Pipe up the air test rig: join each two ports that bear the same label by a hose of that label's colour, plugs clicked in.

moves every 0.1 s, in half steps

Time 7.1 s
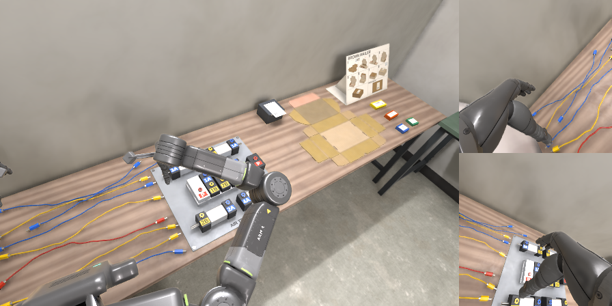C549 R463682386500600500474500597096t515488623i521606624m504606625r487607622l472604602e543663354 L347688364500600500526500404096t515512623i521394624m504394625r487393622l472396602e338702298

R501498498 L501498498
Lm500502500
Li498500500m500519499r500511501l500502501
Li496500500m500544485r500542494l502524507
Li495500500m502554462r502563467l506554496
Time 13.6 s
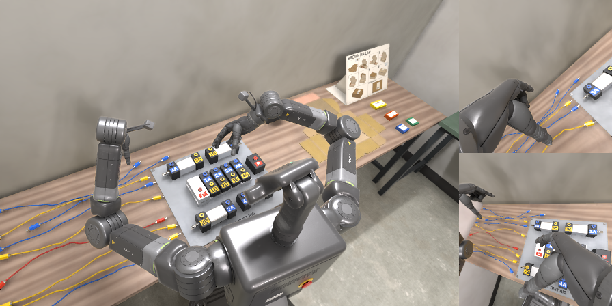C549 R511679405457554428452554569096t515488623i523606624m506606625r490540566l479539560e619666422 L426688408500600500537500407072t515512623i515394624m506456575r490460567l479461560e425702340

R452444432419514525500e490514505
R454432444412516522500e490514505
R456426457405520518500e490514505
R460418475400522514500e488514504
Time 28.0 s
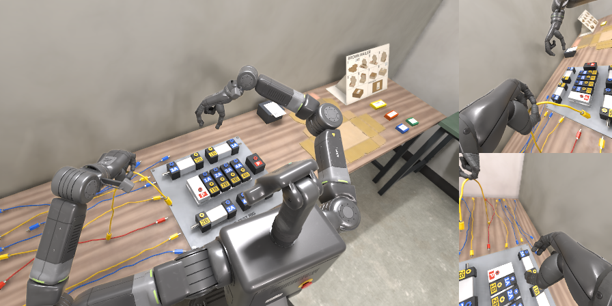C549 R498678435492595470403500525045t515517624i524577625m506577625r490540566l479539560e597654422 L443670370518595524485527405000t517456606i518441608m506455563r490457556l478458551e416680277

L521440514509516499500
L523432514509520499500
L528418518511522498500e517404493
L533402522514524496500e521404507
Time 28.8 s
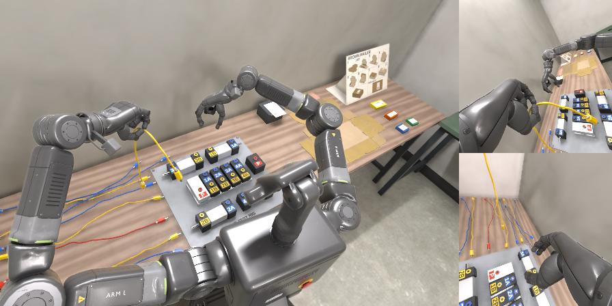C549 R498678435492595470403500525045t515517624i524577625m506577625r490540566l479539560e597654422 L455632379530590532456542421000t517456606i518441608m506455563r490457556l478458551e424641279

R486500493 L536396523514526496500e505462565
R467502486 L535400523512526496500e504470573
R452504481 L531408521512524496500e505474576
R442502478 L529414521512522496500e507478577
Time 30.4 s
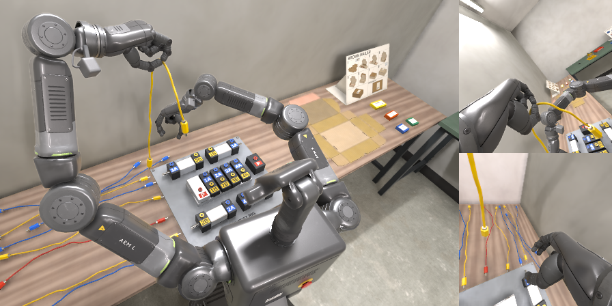C549 R464681422492595470403500525045t515516624i524577625m506577625r490540566l478539560e566653415 L469590390547582533433557452000t517456606i518441608m506455563r490457556l478458551e432626320

hold
hold
R503498497 L503496497
R504496495 L504496495
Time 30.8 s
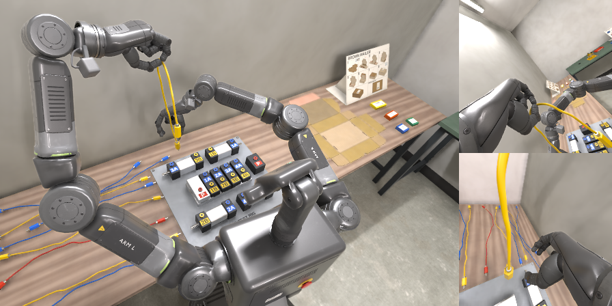C549 R464681422492595470403500525045t515516624i524577625m506577625r490540566l478539560e566653415 L468590390547582533433557452000t517456606i518441608m506455563r490457556l478458551e432626320

hold
hold
hold
hold
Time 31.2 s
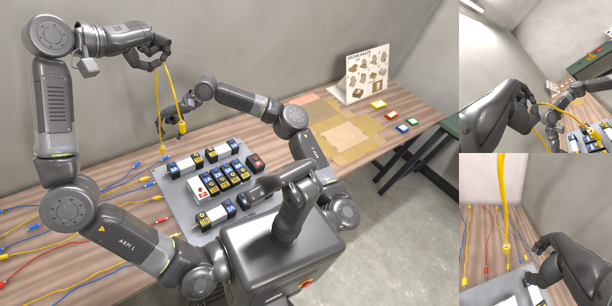C549 R464681421492595470403500525045t515516624i524577625m506577625r490540566l478539560e566652415 L469590390547582533433557452000t517456606i518441608m506455563r490457556l478458551e432626319

hold
hold
hold
hold
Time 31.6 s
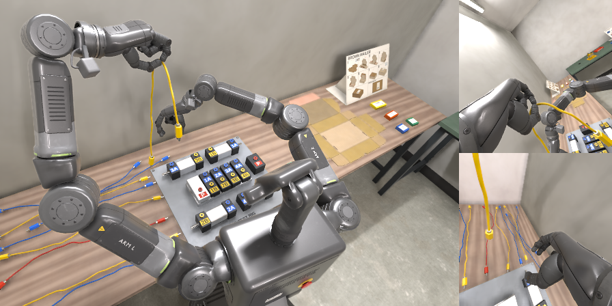C549 R464681421492595470403500525045t515516624i524577625m506577625r490540566l478539560e566652415 L468590390547582533433557452000t517456606i518441608m506455563r490457556l478458551e432626320

hold
hold
hold
hold
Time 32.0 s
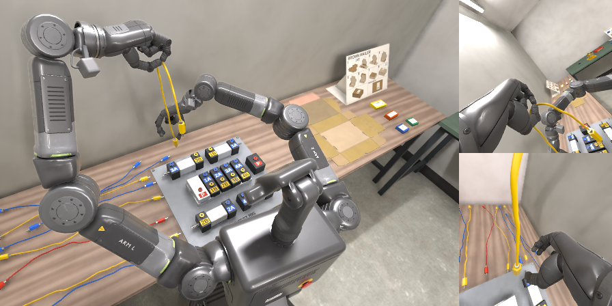C549 R464681421492595470403500525045t515516624i524577625m506577625r490540566l478539560e566652415 L468590390547582533433557452000t517456606i518441608m506455563r490457556l478458551e432626320

hold
hold
hold
hold
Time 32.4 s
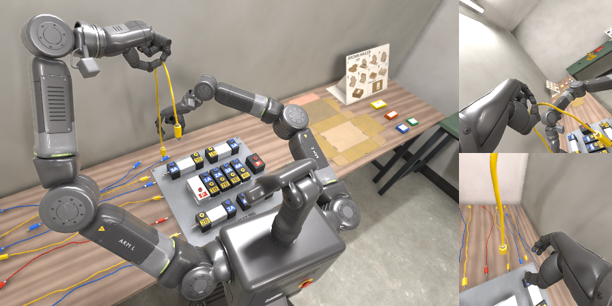C549 R464681421492595470403500525045t515516624i524577625m506577625r490540566l478539560e566652415 L468590390547582533433557452000t517456606i518441608m506455563r490457556l478458551e432626320

hold
hold
hold
hold
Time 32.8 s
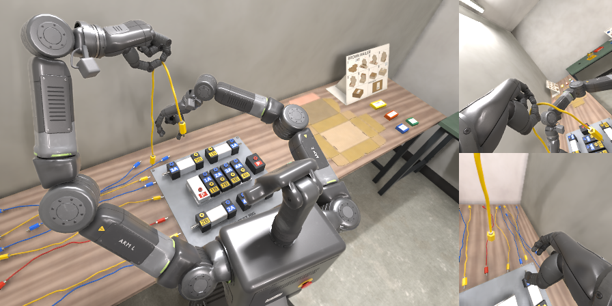C549 R464681421492595470403500525045t515516624i524577625m506577625r490540566l478539560e566652415 L468590390547582533433557452000t517456606i518441608m506455563r490457556l478458551e432626320

hold
hold
hold
hold
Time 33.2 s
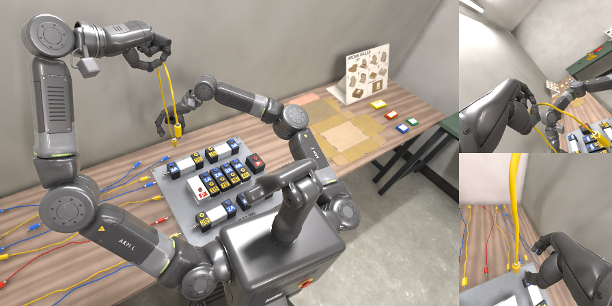C549 R464681421492595470403500525045t515516624i524577625m506577625r490540566l478539560e566652415 L469590390547582533433557452000t517456606i518441608m506455563r490457556l478458551e432626320

hold
hold
hold
hold
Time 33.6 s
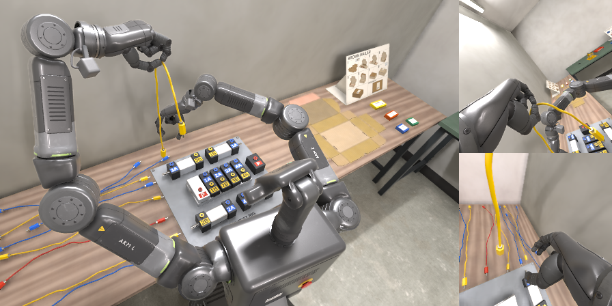C549 R464681421492595470403500525045t515516624i524577625m506577625r490540566l478539560e566652415 L469590390547582533433557452000t517456606i518441608m506455563r490457556l478458551e432626320

hold
hold
hold
hold
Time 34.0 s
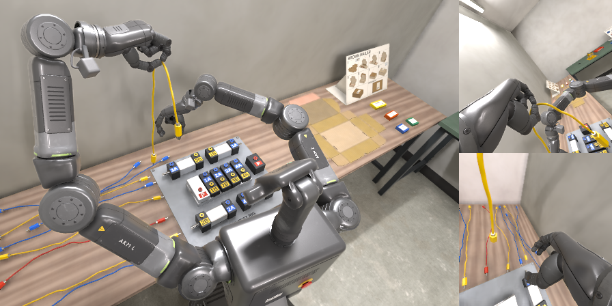C549 R464681421492595470403500525045t515516624i524577625m506577625r490540566l478539560e566652415 L468590390547582533433557452000t517456606i518441608m506455563r490457556l478458551e432626320

hold
hold
hold
hold
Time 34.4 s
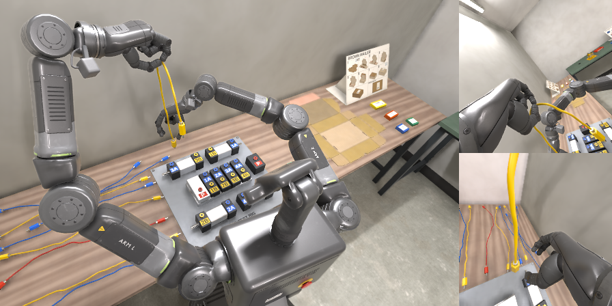C549 R464681421492595470403500525045t515516624i524577625m506577625r490540566l478539560e566652415 L469590390547582533433557452000t517456606i518441608m506455563r490457556l478458551e432626320

hold
hold
hold
hold
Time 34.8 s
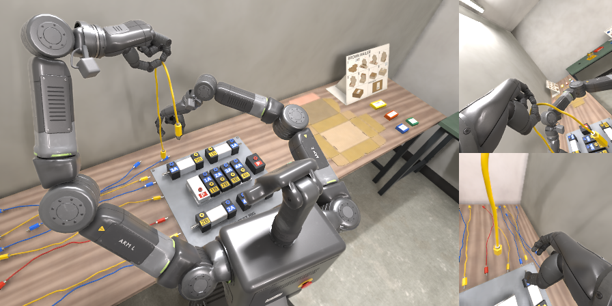C549 R464681421492595470403500525045t515516624i524577625m506577625r490540566l478539560e566652415 L468590390547582533433557452000t517456606i518441608m506455563r490457556l478458551e432626320

hold
hold
hold
hold
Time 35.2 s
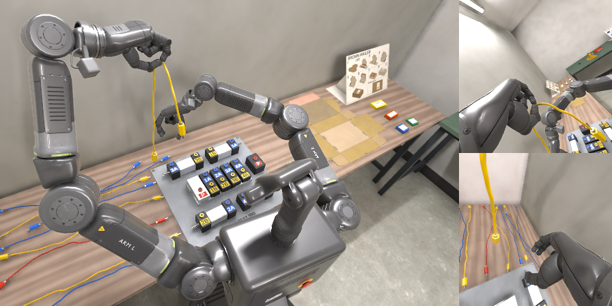C549 R464681421492595470403500525045t515516624i524577625m506577625r490540566l478539560e566652415 L468590390547582533433557452000t517456606i518441608m506455563r490457556l478458551e432626320

hold
hold
hold
hold
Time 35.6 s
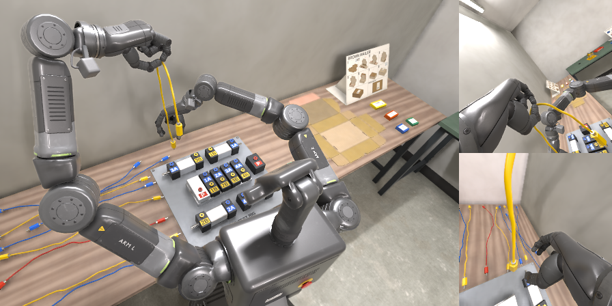C549 R464681421492595470403500525045t515516624i524577625m506577625r490540566l478539560e566652415 L469590390547582533433557452000t517456606i518441608m506455563r490457556l478458551e432626320

hold
hold
hold
hold
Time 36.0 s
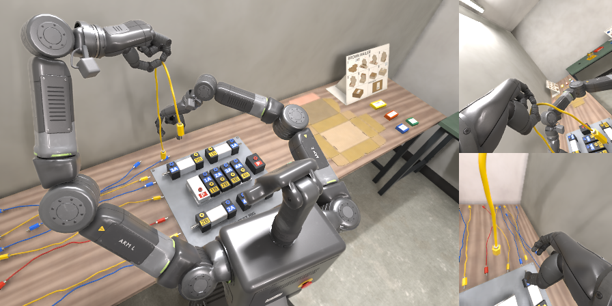C549 R464681421492595470403500525045t515516624i524577625m506577625r490540566l478539560e566652415 L469590390547582533433557452000t517456606i518441608m506455563r490457556l478458551e432626320

hold
hold
hold
hold
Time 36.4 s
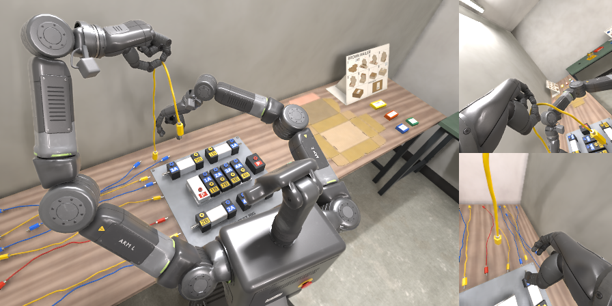C549 R464681421492595470403500525045t515516624i524577625m506577625r490540566l478539560e566652415 L468590390547582533433557452000t517456606i518441608m506455563r490457556l478458551e432626320

hold
hold
hold
hold
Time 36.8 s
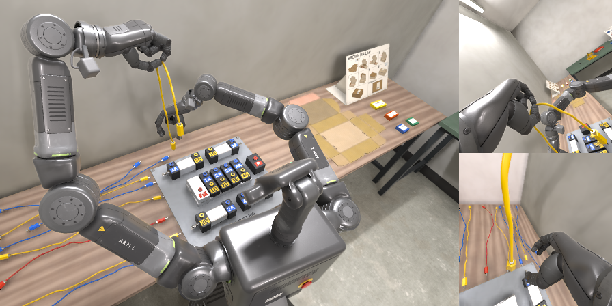C549 R464681421492595470403500525045t515516624i524577625m506577625r490540566l478539560e566652415 L469590390547582533433557452000t517456606i518441608m506455563r490457556l478458551e432626320

hold
hold
hold
hold
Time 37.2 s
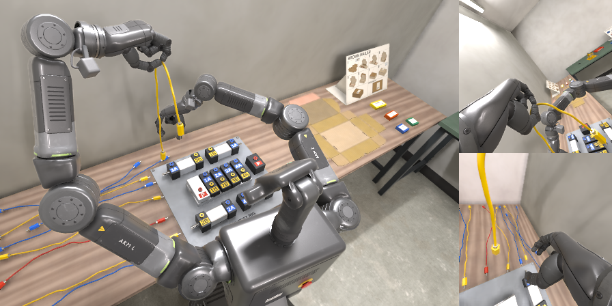C549 R464681421492595470403500525045t515516624i524577625m506577625r490540566l478539560e566652415 L469590390547582533433557452000t517456606i518441608m506455563r490457556l478458551e432626320

hold
hold
hold
hold
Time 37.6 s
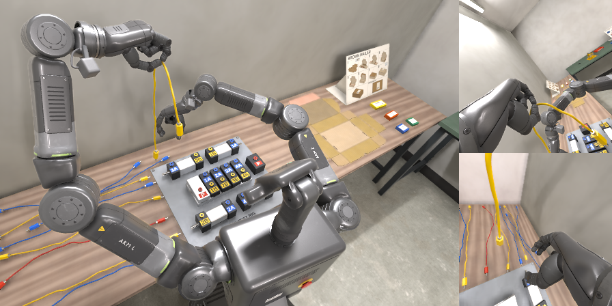C549 R464681421492595470403500525045t515516624i524577625m506577625r490540566l478539560e566652415 L468590390547582533433557452000t517456606i518441608m506455563r490457556l478458551e432626320

hold
hold
hold
hold
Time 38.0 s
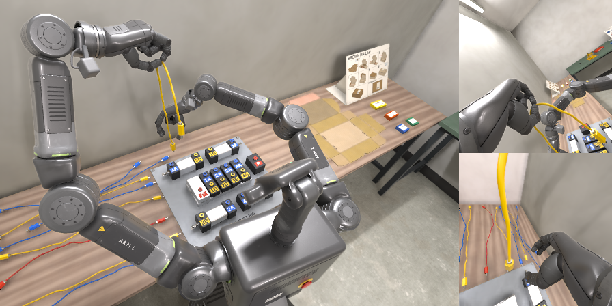C549 R464681421492595470403500525045t515516624i524577625m506577625r490540566l478539560e566652415 L469590390547582533433557452000t517456606i518441608m506455563r490457556l478458551e432626320

hold
hold
hold
hold
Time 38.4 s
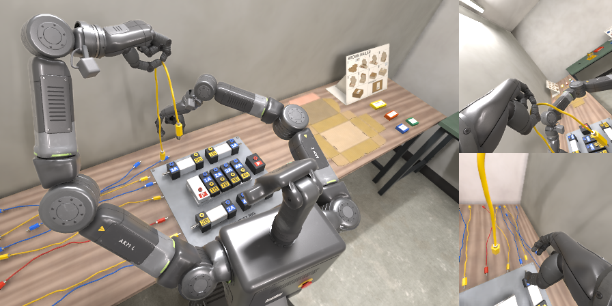C549 R464681421492595470403500525045t515516624i524577625m506577625r490540566l478539560e566652415 L468590390547582533433557452000t517456606i518441608m506455563r490457556l478458551e432626320

hold
hold
hold
R505502479504500499500t500502500
